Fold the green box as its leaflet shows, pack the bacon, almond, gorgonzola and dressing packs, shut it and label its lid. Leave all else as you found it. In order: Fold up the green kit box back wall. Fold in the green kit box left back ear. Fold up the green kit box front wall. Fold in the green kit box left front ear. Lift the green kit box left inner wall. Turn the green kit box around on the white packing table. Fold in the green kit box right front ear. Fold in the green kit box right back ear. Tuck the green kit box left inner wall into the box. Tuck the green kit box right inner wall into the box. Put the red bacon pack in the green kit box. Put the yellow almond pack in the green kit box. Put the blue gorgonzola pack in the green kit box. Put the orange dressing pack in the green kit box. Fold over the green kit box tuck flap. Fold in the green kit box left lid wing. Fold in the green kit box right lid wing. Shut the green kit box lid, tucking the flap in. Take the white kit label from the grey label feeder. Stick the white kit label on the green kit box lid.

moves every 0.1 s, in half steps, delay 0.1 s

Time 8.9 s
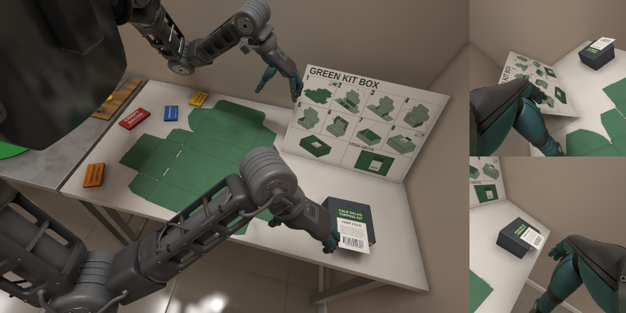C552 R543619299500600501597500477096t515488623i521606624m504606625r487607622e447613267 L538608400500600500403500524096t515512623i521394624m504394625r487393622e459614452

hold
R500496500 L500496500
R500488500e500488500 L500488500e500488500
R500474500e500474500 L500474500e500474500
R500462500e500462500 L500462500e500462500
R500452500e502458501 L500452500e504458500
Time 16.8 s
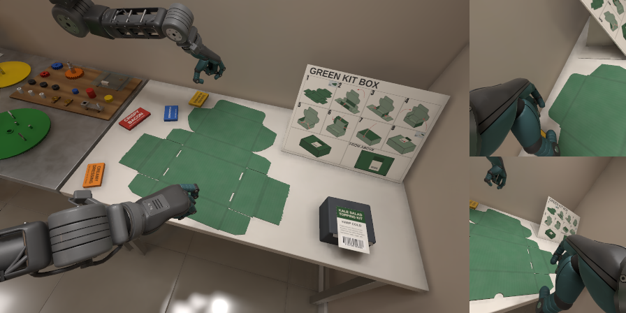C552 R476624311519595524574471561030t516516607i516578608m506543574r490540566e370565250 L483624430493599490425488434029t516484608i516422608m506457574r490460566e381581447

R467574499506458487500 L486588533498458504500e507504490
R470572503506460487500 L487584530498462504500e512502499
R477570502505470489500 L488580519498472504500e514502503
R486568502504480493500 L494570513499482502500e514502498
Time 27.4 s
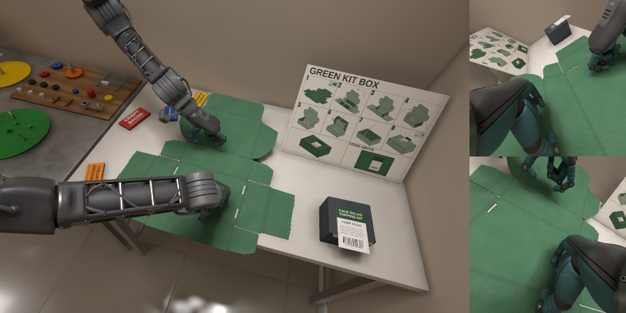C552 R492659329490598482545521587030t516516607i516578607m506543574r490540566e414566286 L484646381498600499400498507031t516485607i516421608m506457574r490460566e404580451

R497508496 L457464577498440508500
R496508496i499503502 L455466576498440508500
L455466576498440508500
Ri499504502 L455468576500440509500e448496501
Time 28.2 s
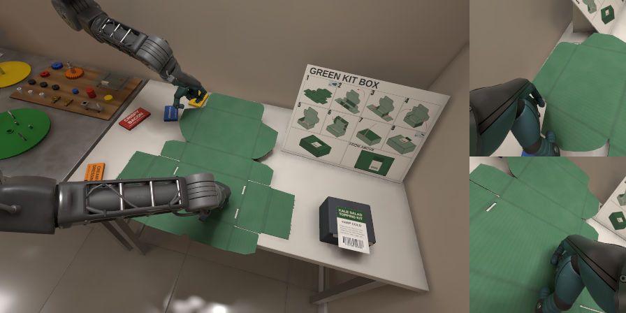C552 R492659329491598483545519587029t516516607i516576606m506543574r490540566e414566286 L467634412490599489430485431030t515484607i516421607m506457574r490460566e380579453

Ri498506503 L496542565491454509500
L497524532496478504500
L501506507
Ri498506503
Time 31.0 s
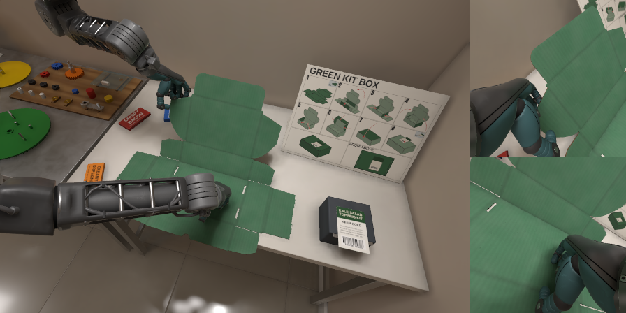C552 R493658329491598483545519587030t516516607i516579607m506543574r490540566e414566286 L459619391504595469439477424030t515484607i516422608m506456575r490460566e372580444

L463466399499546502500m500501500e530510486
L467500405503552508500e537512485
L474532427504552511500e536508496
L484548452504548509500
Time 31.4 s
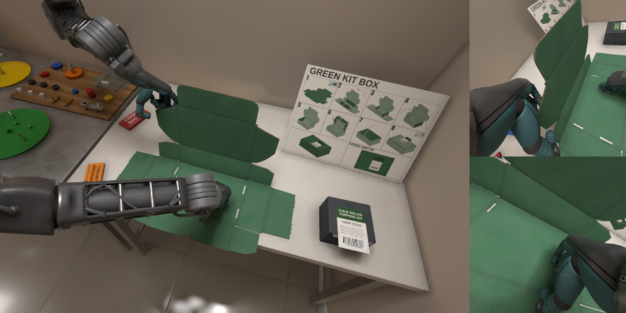C552 R493658329491598483545519587030t516516607i516579607m506543574r490540566e414566286 L452614371492595470418477448029t515484607i516423607m506457573r490460566e376582442

L494554472504542506500i500499501m500499501
Ri498508503 L496552478503540504500
L502566474504540504500i500499501
L514588471509542504500i500499500
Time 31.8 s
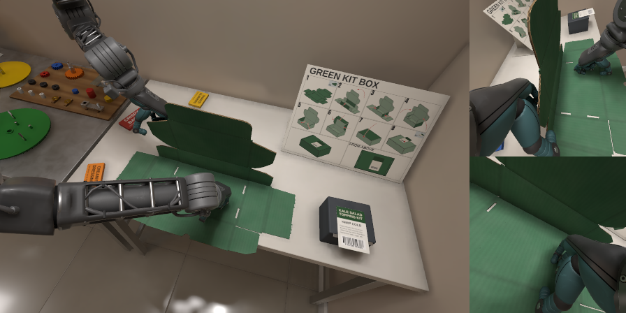C552 R493658329491598483545519587030t516516607i516579607m506543574r490540566e414566286 L450625365480595477407474474030t515484607i516422608m506456574r490460566e383582444

L525600477507536504500
L530594488502524501500
L525572495497512501500e528500498
L513542493
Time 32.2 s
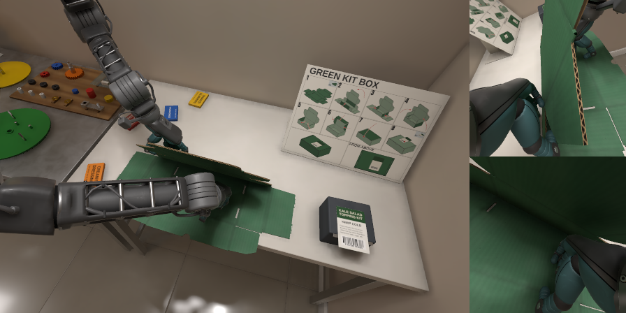C552 R493658329491598483545519587030t516516607i516579607m506543574r490540566e414566286 L455644361474596486404473495029t515484607i516423606m506456574r490460566e391583442

L496500491500496500500
L477452493502488501500i500498502
L461412507502480501500i500499501
L453390528500470504500
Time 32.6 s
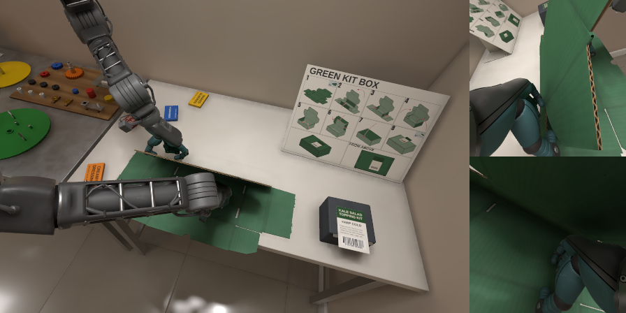C552 R493658329491598483545519587030t516516607i516579607m506543574r490540566e414566286 L453641360474595485404473490031t515484607i516420608m506456574r490460566e392583441

L453390550497464505500i501503499e447490525
L458408575495466506500t501500500
L454444591499464506500
Ri498507503 L439486595509458504500
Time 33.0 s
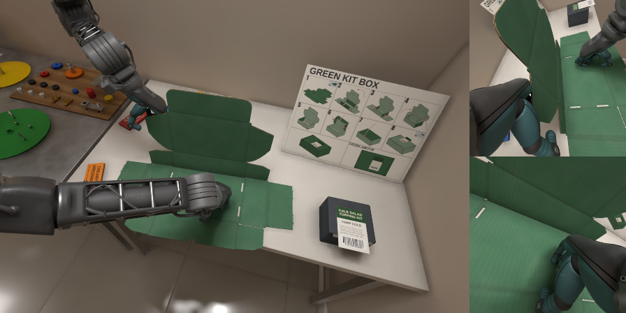C552 R493658329491598483545519587030t516516607i516579608m506543574r490540566e414566286 L444622371475594476410469470031t516484607i516421608m506456574r490460566e381581446

L442538581522460496500
L464586558532470480500
L484618528533488474500e490500493
L491628500528504476500i500501499e512512481
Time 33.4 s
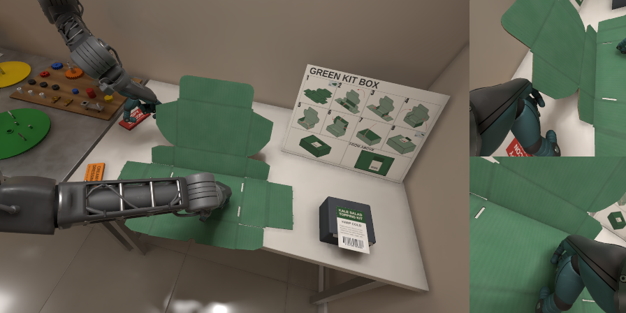C552 R493658329491598483545519587030t516516607i516579608m506543574r490540566e414566286 L436633385487598487419482445031t516484607i516421608m506456574r490460566e368576452

L511610483519518480500e531518478
L538576470510532485500
L546536462508538484500
L522508460510536476500
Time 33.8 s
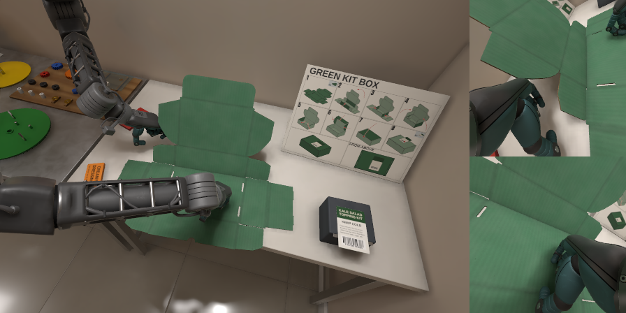C552 R493658329492598483545519587031t516516607i516580608m506543574r490540566e414566286 L440653382500600500410500457030t516484607i516422607m506456574r490460566e373579449

Ri499505503 L493496452510530471500
L479494445508524475500
Ri499504503 L485496437504516484500
L493496434
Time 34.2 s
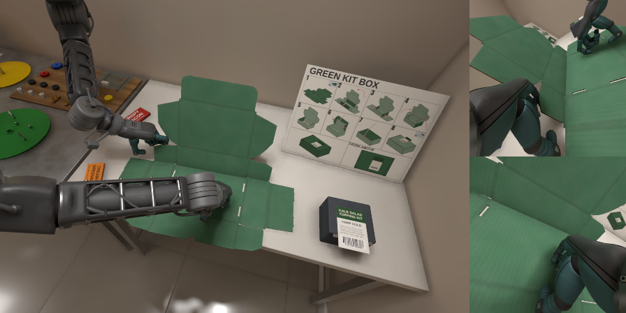C552 R493658329492598483545519587031t516516607i516580608m506543574r490540566e414566286 L441652371519598505405519477030t516484607i516421607m506456574r490460566e377581446

Ri499504502 L509492437501500498500
Ri499504502 L531484446500494500500e523514445
Ri499503502 L558476460500488500500i500499501
Ri499502502 L576474473499482502500
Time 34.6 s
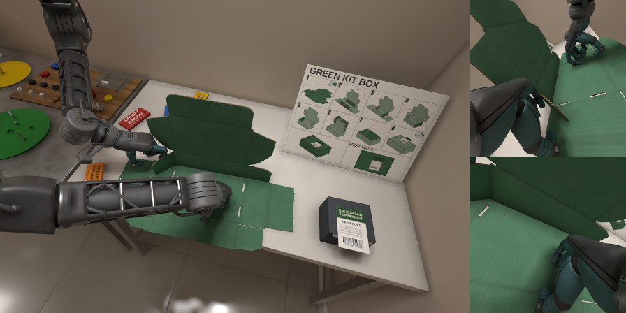C552 R493658329492598483545519587031t516516607i516580608m506543574r490540566e414566286 L445650360521598505405521476030t516484607i516423607m506456574r490460566e379583435

L590482494499478502500
Ri499501502 L602498520501476503500
L591510514501494507500i500499500
Ri499500502 L562518479496524516500
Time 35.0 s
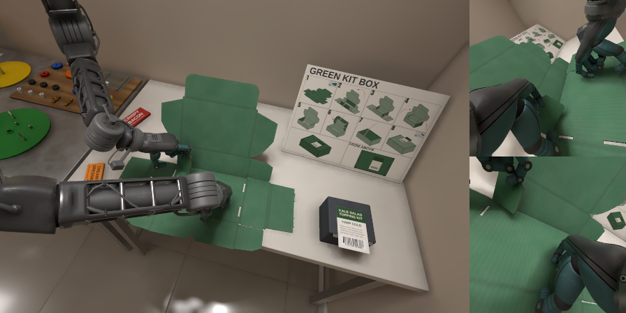C552 R493658329492598483545519587031t516516607i516580608m506543574r490540566e414566286 L464647360519598508410521462030t516484607i516422608m506456574r490460566e387585425

L535522448496548522500e555500505
L529524438495556524500
L528530449496554522500
Ri500500502 L526542470496548516500
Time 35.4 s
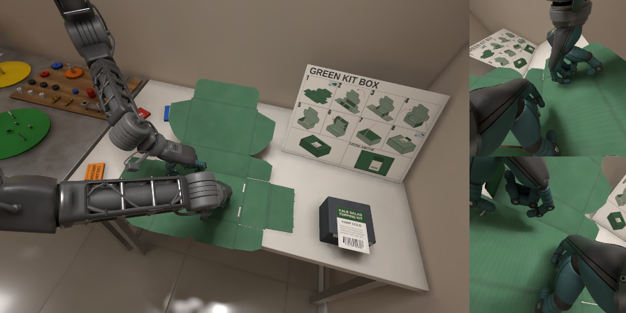C552 R493658329492598483545519587031t516516607i516580608m506543574r490540566e414566287 L472652349505600501400506492031t516484607i516421608m506456574r490460566e398585424

L522552491498542508500
L519554503498536504500
L513542506499526502500
L504522504
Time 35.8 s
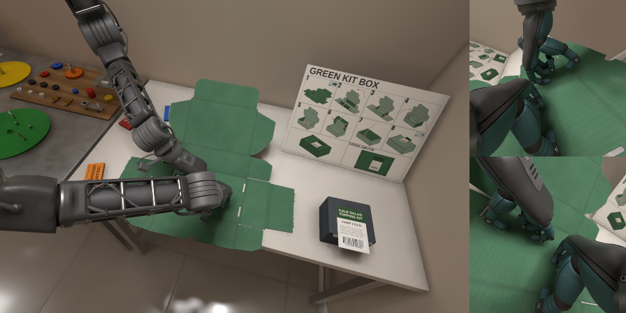C552 R493658330492598483545519587030t516516607i516579608m506543574r490540566e414566287 L477661347500600500402500521030t516484607i516422608m506456574r490460566e407584426

Ri500500501
hold
Lt500501500
R487498480503502499500
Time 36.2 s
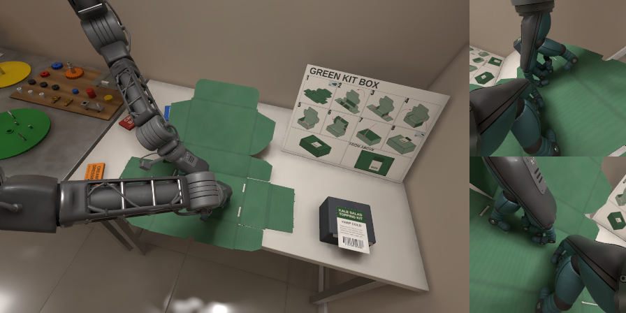C552 R493658330492598483545519587030t516516607i516579607m506543574r490540566e414566287 L478661347499600499403500524029t516484607i516422607m506456574r490460566e409584427

R486476457513508491500i500499502
R487464440526514484500i500499501e436512408 Lt499502501
R492470436534516477500i500499499e428514421
R493486438538518472500e424518446
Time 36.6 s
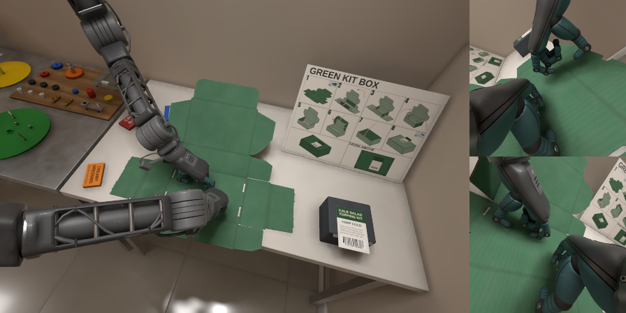C552 R492654321499600495552505585030t516516607i516578609m506543574r490540566e407568276 L478661347499600499403500524029t516484607i516422607m506456574r490460566e409584427

R491494437541520471500
R493504438538520472500 Lt500502501
R495518442535518475500
R496534460527514482500 Lt500503501i499498501
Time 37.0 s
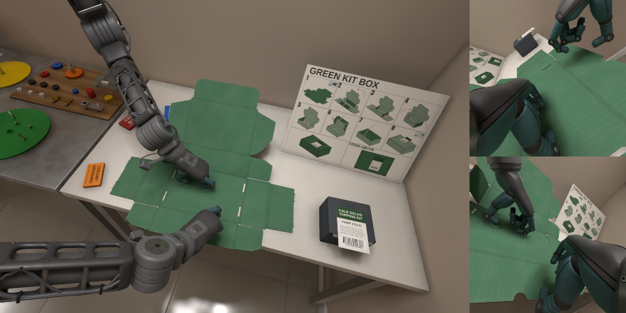C552 R492653309520596521561471574030t516516607i516578608m506543574r490540566e392572269 L478661347499600499403499524030t516484607i516422607m506456574r490460566e409584427

R496544480
R501538503504502497500
R504520520
R504506529
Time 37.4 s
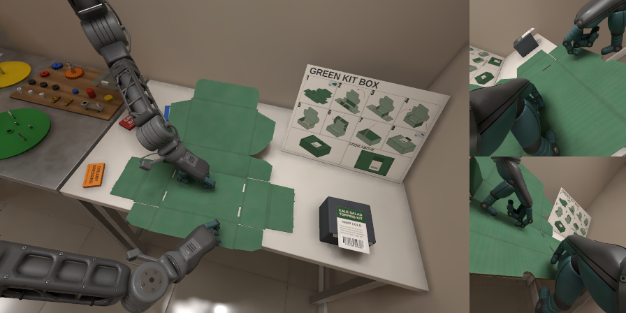C552 R492660306526592529562461568030t516516607i516578608m506543574r490540566e393575276 L478661347499600499403500524030t515485607i516422608m506456574r490460566e409584427

R504502533
R503492530496494503500
R503474521489486508500t500499500
R503458517482478513500
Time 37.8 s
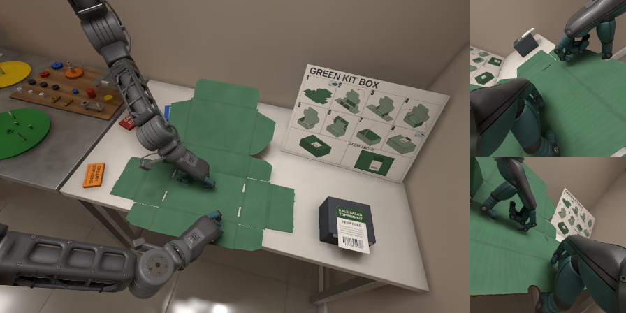C552 R493660312524593528561463570030t516516607i516578608m506543574r490540566e394575279 L478661347499600499403500524030t516484607i516422608m506456574r490460566e409584427

R504448522479470514500 Lt501502501
R505444534483468512500t500501499
R507446544489470508500t500502498
R507454553498472504500
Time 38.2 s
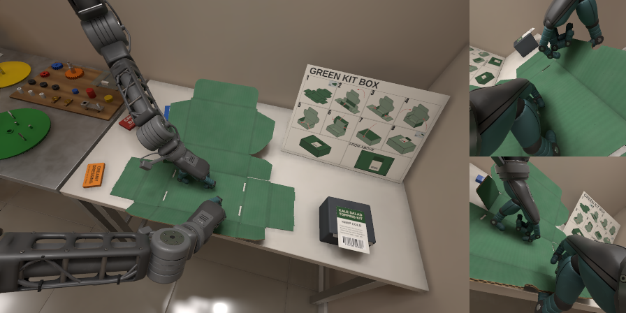C552 R493650317512597519547477585032t516514608i516578608m506543574r490540566e398571272 L478661347499600499403500524031t516484607i516421607m506456574r490460566e409584427

R507464562507476499500t499503498 Lt501503500
R507478566508484497500e526496524 Li500499501
R508492569505492498500e524498528
R512506566t500502498
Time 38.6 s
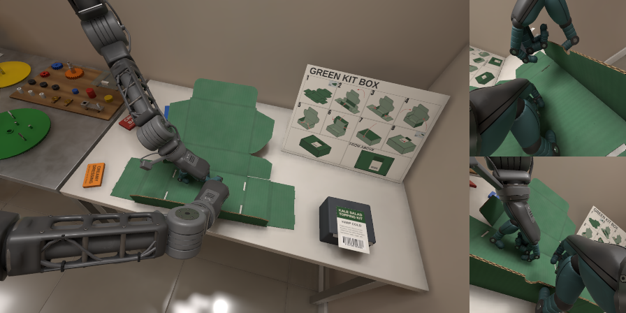C552 R494644329509597523534475590031t516515607i516578608m506543574r490540566e404569275 L479661347500600500403500524031t515484607i516421607m506456574r490460566e409584427

R510520565
R504516538
R496496496497500501500 Li500500501
R488484456495500502500
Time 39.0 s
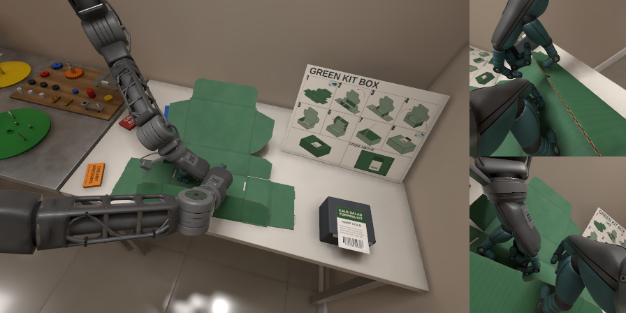C552 R496645339509597524534474591029t516517607i516578608m506543574r490540566e408569282 L479661347500600499403500524031t516484607i516421608m506456574r490460566e409584427

R487486442494500504500 Lt502503501
R484498438494502504500
R486508435494500504500t500498500
R487510446
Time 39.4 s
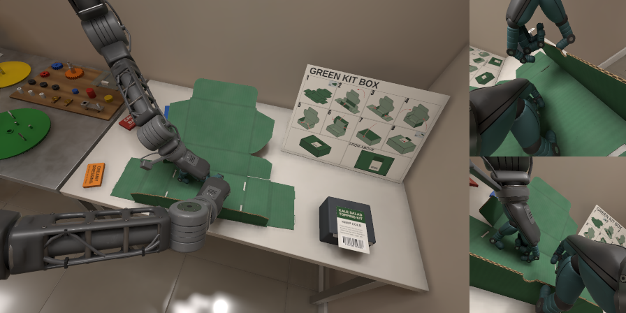C552 R494643326508598519534479592028t516518606i516578608m506543574r490540566e405568274 L479661347500600499403500524031t516485607i516421608m506456574r490460566e409584427

R493506474
Rt500499500
hold
Rt500499500
hold
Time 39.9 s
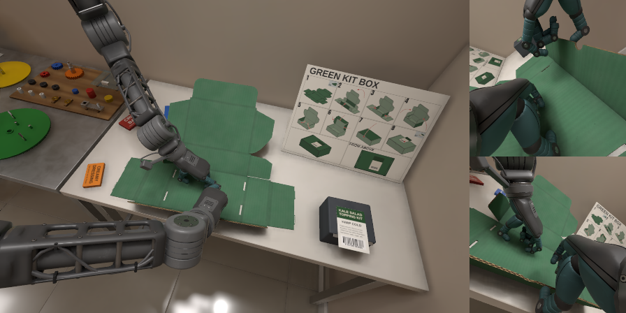C552 R493644321507598518534480592030t516516607i516578608m506543574r490540566e404567272 L479661347500600499403500524031t516485607i516421608m506456574r490460566e409584427

hold
R495502502
hold
R495504502
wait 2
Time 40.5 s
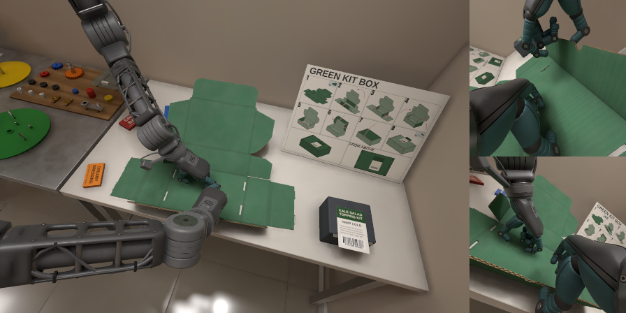C552 R493645321507598518534480592030t516515607i516578608m506543574r490540566e404568272 L479661347500600499403500524031t516485607i516422608m506456574r490460566e409584427

hold
Rt501499502i500502503m500500502 Li499500500
Rt502495509i500509511m499501514r500498508
Rt501486515i502519516m498518537r499502529
Rt498477513i505525511m498549546r497531552
Rt499479507i505514505m499558534r497558546
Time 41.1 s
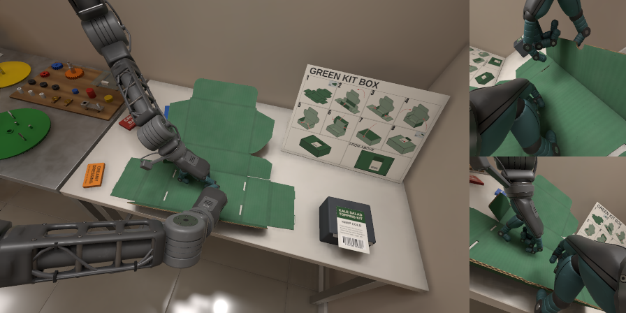C552 R493645322507598518534480592042t517510616i516589620m505545591r490538577e404568272 L479661347500600500403500524031t516485607i516421608m506456574r490460566e409584427

Rm500538514r499558525
Rt500495500i501501500m500519501r500539504
Rt499498500m500509500r500517498
Rr500508499
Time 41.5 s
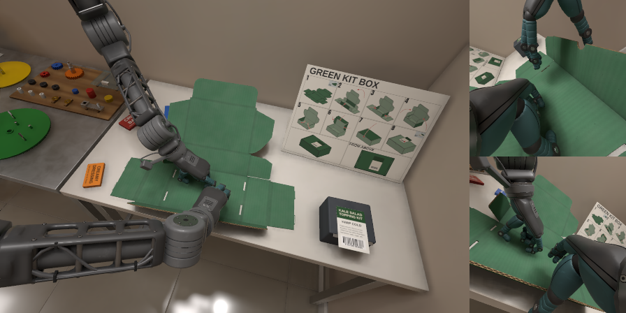C552 R493645322507598518534480592096t516489623i521604624m504599626r488599623e404568272 L479661347499600500403500524031t516485607i516421608m506456574r490460566e409584427

Rm500504500
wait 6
Lt503502500
hold
hold
hold
hold
Lt502502501
Li500501500
hold
hold
Lt502503501
hold
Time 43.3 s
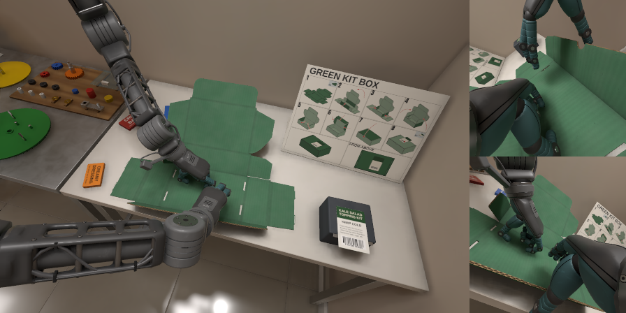C552 R493645322507598518534480592096t515488623i521605624m504607626r488607622e404568272 L479661347499600500403499524030t516484607i516422607m506456574r490460566e409584427

hold
hold
Li500500501
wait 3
Lt501503501
hold
hold
Li500499500
hold
Lt500503501
hold
Lt500503501
hold
Rt500502501i500499501m500499500r500499500
R497502496500492500500t500509501i500491501m500495499r500495500
R497502492499476502500t500507501
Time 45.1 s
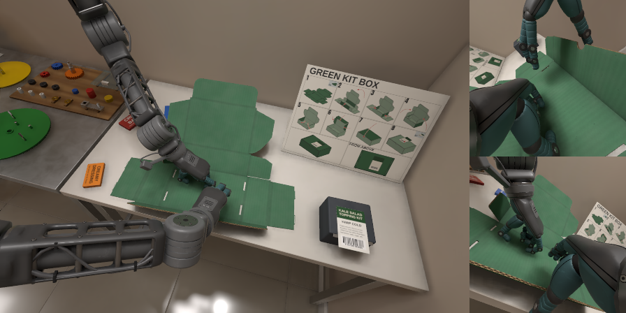C552 R493645322507598518534480592096t515489623i521605624m504606626r488606622e404568272 L479661347499600500403499524030t515484607i516422607m506456574r490460566e409584427

R499500488499466502500t500506501m500495500r500496500
R499500488500462500500i500495500m500494500r500496500
R497502487500462500500i500494500m500494500r500496500
R499502488500462500500m500495500r500496500
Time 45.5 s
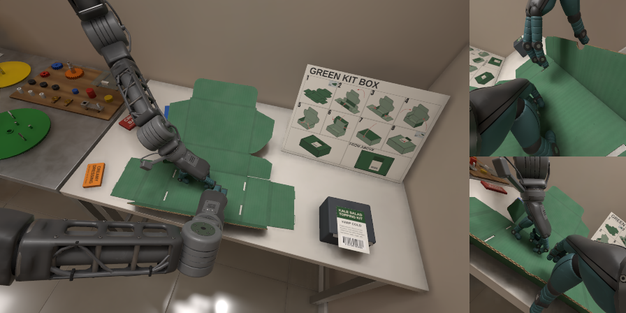C552 R492645319502598519511480597086t515496625i521594625m504598625r488600622e411564276 L479661347499600500403499524030t515484607i516421607m506456574r490460566e409584427

R499500493499470502500t500500499i500495500m500494500r500496500
Rt500501499i501494500m500494500r500496500
Rt500503499i501494500m500495500r500496500
Rt500504500i500494500m500495500r500496500
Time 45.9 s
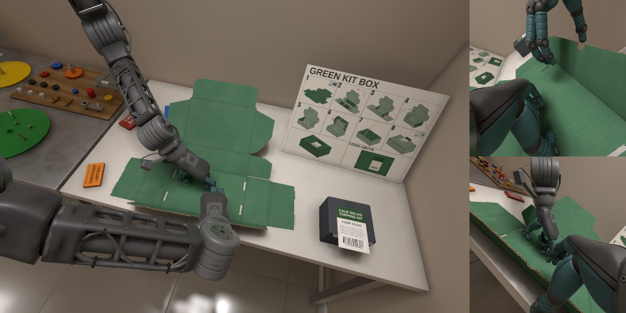C552 R492645318499598519494481598077t515497624i521587625m504591625r488595622e421558284 L479661347499600500403499524031t515484607i516422607m506456574r490460566e409584427

R496502498500500500500t500505500i500494500m500495500r500496500
Rt500506500i500495500m500495500r500496500
Ri500495500m500495500r500496500
Rt500505500i500495500m500495500r500496500
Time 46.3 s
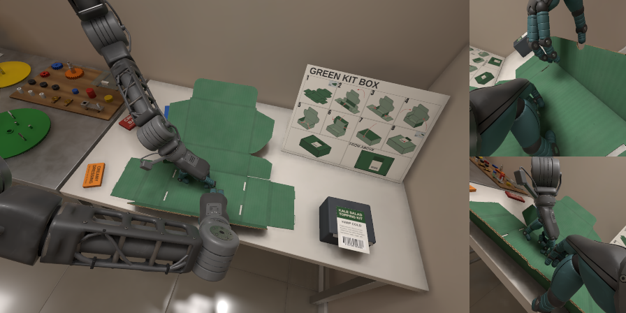C552 R492645318499598519494481598064t515504624i521580625m504585625r488590622e421558284 L479661347499600500403499524030t515484607i516421607m506456574r490460566e409584427

Rt500505500i500495500m500495500r500496500
Rt500505500i500495500m500495500r500495500
Rt500505500i500495500m500495500r500495500
Rt500505500i500495500m500495500r500495500
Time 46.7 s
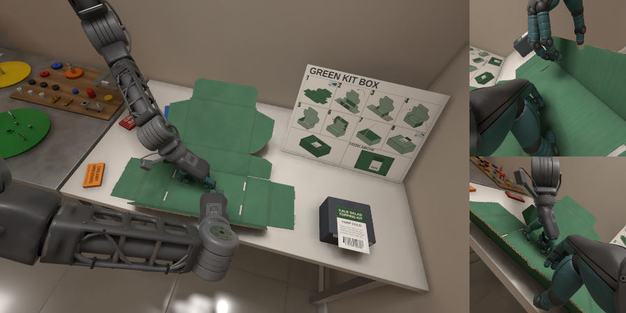C552 R492645318499598519494481598052t515509624i521574625m504579625r488585622e421558284 L479661347499600500403499524030t515484607i516421607m506456574r490460566e409584427

Rt500505500i500495500m500495500r500495500
Rt500505500i500496500m500496500r500495500
Rt500505500i500495500m500496500r500495500
Rt500505500i500495500m500496500r500495500
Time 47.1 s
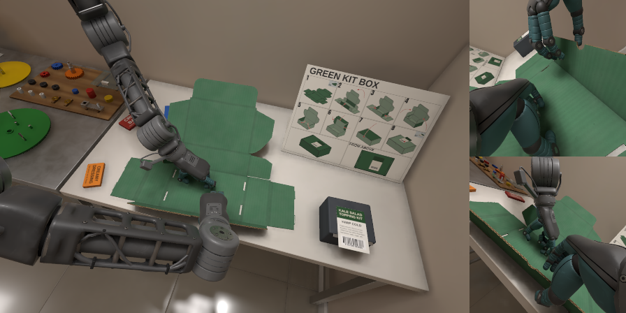C552 R492645318499598519494481598041t515515624i521568625m504573625r488578622e421558284 L479661347499600500403499524030t515484607i516421607m506456574r490460566e409584427

Rt500505500i500495500m500496500r500495500
Rt500505500i500495500m500496500r500495500
Rt500505500i500495500m500496500r500494500
Rt500505500i500495500m500496500r500494500
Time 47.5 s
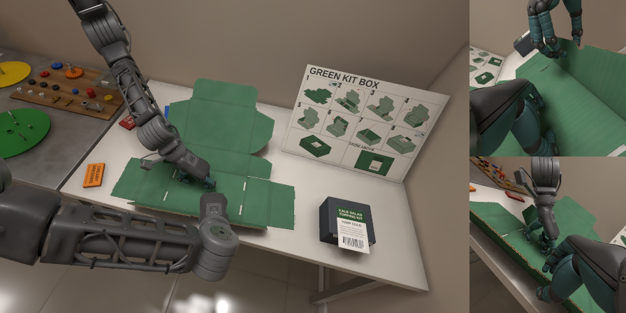C552 R492645318499598519494481598029t515521624i521562625m504568625r488572622e421558284 L479661347499600500403499524030t515484607i516421607m506456574r490460566e409584427

Rt500505500i500495500m500496500r500494500 L479488505499490488500i499500501
Rt500505500i500495500m500496500r500494500 L464438500498478472500e445508513
Rt499505500i500495500m500496500r500494500 L445398484494472463500t500501500e428508511
R500500500t499505500i500495500m500496500r500494500 L434390471495476462500t500498499i500500499e428504502
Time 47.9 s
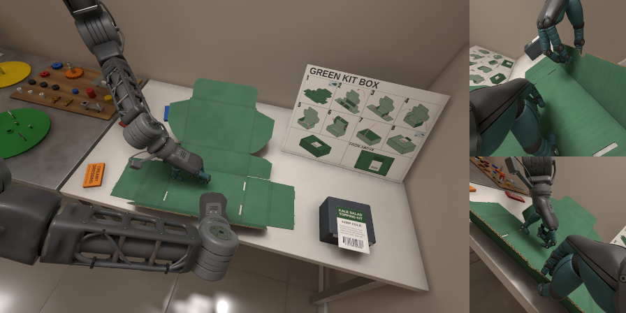C552 R492645318499598519494481598018t516527624i521556626m504563625r488565622e421558284 L474653347511599499402511515033t516487608i516421608m506456574r490460566e404585428

Rt500505500i500495500m500496500r500494500 L417404461496484467500
Rt500505500m500496500r500494500 L402420454497492470500
Rt500505500m500496500r500494500 L404450437499500475500
Rt500501500m500495500r500494500 L416484413499506479500
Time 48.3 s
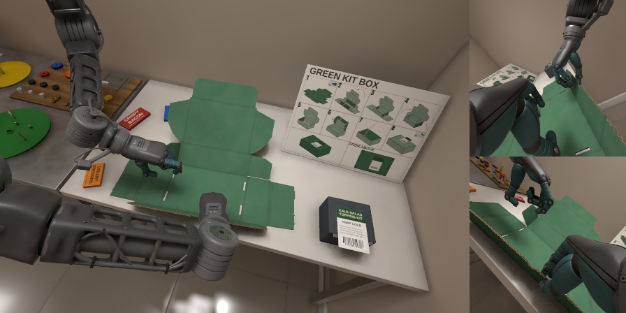C552 R492645318499598519494481598008t515532625i521551626m504559625r488557622e421558284 L458635338533594498406533505031t516485607i516421607m506456574r490460566e390585427

Rm500495500r500495499 L432516394497508483500e504498426
Rm500495500 L444538389497512487500e546494418
Rt500503499i500497499m499500500r500496500 L468554426498514486500e571494444
Rt501515496i499491497m500499499r500495500 L492568485497514483500e565496486
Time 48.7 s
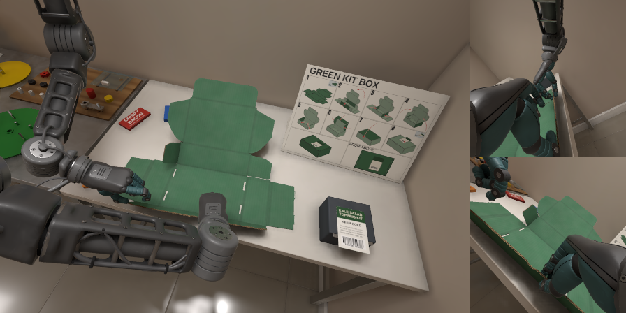C552 R492645318499598519494481598005t515532625i521551626m504553625r488551621e421558284 L445639317543590494411544511031t516485607i516421607m506456574r490460566e390585414

Rt502525491i498485494m500496497 L504556531498512486500e540502522
Rt503530487i498481491m501493496 L508520547498506490500e519504543
Rt503527488i499480491 L513486549498500495500e511506555
Rt504527488i500478489 L523474556499496497500
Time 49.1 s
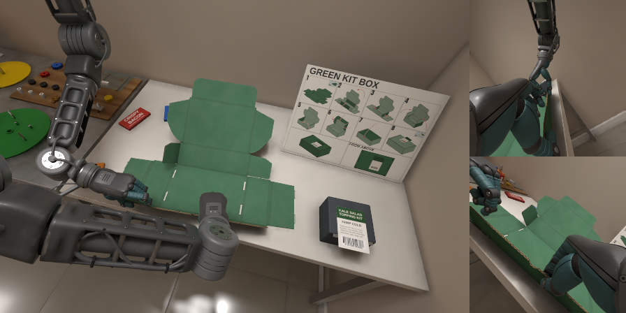C552 R492645318499598519494480598000t514537624i519551626m505549623r488547621e421558284 L446646322551585490416552516031t516485607i516421607m506456574r490460566e400584415

L541472561501492498500
Ri498478489 L558472554500484500500t500499500
L572480536500478500500
L577488516500476500500
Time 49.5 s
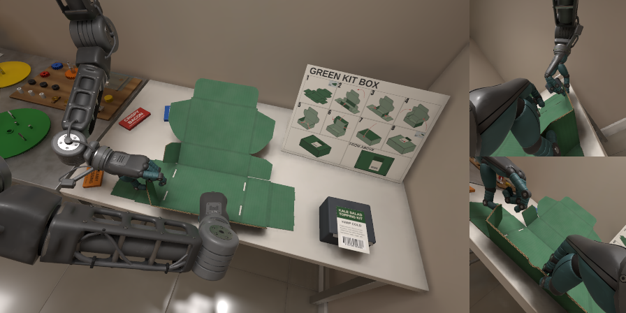C552 R492645318499598520495480598000t516537624i522551626m505549622r488547621e421558284 L455641334552585494416553509031t516485607i516421607m506456574r490460566e402585426

L574498495500474500500
L567506478500474500500
L553512466500472500500e527486411
L539514466500472500500e533478407
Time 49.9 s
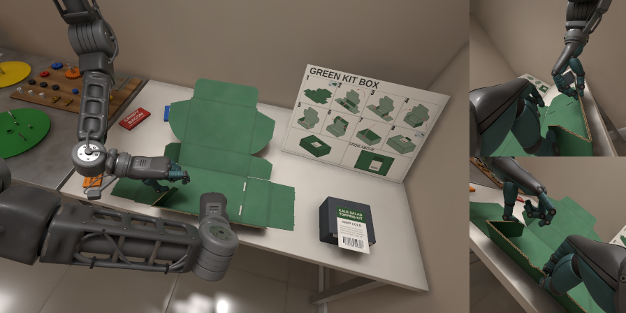C552 R492645318499598520495480598000t516537624i521551626m505549622r488547621e421558284 L470641333553585504415553494030t516484607i516421607m506456574r490460566e405584416

L516496490499484502500t499500499e535486466
L487472530498502508500e529502555
L469458563500516513500e515512613
L442452558500518513500t500501500e492510610
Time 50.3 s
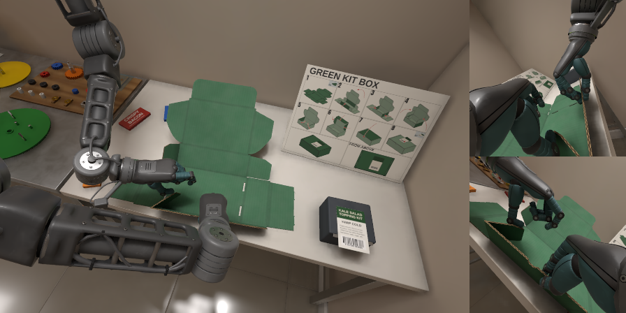C552 R492645318499598520495480598000t516537624i521551626m505549622r488547621e421558284 L471638334549587507414550487030t515484607i516421607m506456574r490460566e412582411

L405452533499514511500t501501500e468510578
L376464516498512508500e454508551
L363486510499516506500
Rt501526488m500498499 L362506507501520503500
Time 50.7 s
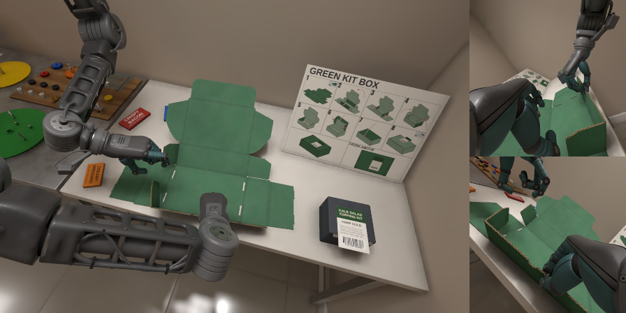C552 R492645318499598519495480598000t516537624i521551626m505549622r488547621e421558284 L451630340543590501410543497031t516484607i516421607m506456574r490460566e407584429

L361522505502524501500
L373546504500522500500
L393578505500516500500
L427576504500510500500
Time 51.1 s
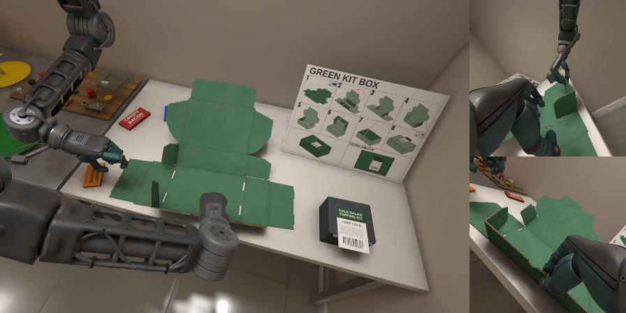C552 R492645318499598520495480598000t516537624i521551626m505549622r488547621e422558284 L424636341542591495410542511031t516484607i516421607m506456574r490460566e396584435

L464542500
hold
hold
hold
